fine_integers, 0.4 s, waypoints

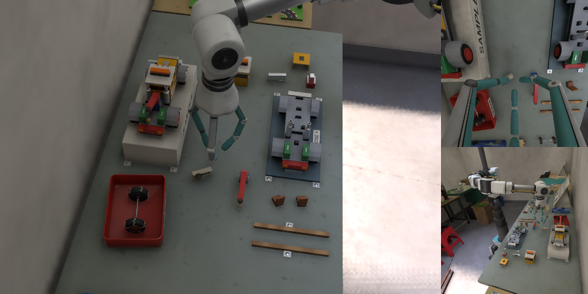R 632 -112 94, -1 0 -100, -96 28 1, 27, tips 0 -20 199, 17 10 200, -18 10 199. Camera 372 553 1016, 22 -58 -79, -92 -39 3
63224,-11164,9417,18772,-25112,-57,2722,0,-1995,19922,1690,978,19966,-1777,1033,19913

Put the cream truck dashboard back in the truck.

64392,-10157,2042,18748,-25235,-6,2635,0,-2000,19918,1715,1004,19975,-1698,1006,19982
